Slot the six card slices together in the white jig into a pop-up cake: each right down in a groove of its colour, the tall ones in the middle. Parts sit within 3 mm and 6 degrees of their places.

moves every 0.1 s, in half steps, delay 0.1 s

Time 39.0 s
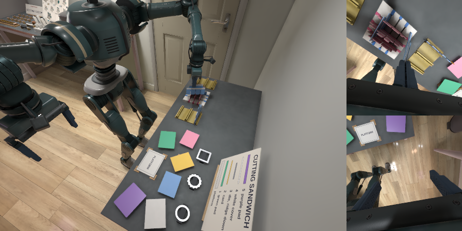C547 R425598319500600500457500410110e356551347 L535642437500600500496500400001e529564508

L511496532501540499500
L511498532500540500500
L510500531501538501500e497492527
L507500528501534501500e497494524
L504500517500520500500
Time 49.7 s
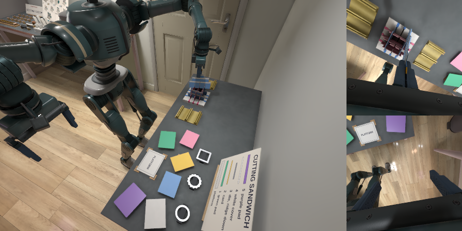C547 R425598319500600500457500410110e356551347 L541631445501600500482500402002e528560516

L500498541501536501500e493496537
L500500538500534500500e493498534
L501502523500522500500
L500500508
hold
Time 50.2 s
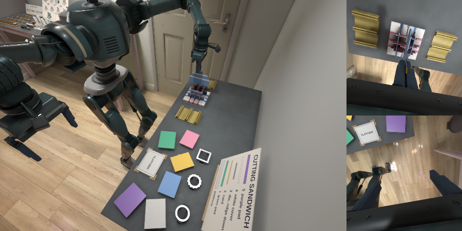C547 R425598319500600500457500410110e356551347 L541631453500600500456500410002e526560526

hold
L501504499503498500500
L503510497
L501516499
L500520500
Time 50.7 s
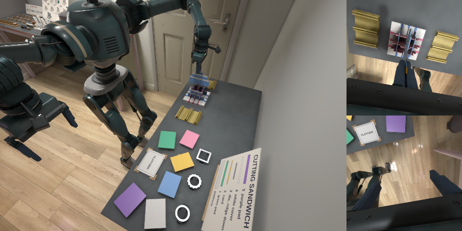C547 R425598319500600500457500410110e356551347 L541632453500600501457501410002e526560525

L500528500
L500536500
L500544500
L501546501
L500542500
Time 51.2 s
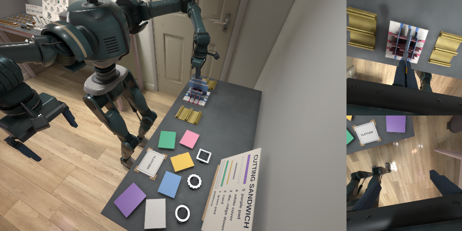C547 R425598319500600500457500410110e356551347 L541641453500600501457501410002e527564524

L500534500
L500528500
L500528500
L500530500
L500530500
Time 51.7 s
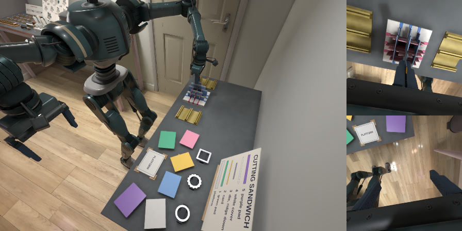C547 R425598319500600500457500410110e356551347 L541650453500600501457501410002e528568522

L500526500
L500522500
L500518500
L500514500
L500508500
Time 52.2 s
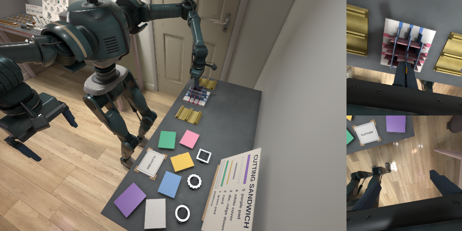C547 R425598319500600500457500410110e356551347 L541657453500600501457501410002e528572521

hold
hold
L500504500500500500511
hold
hold
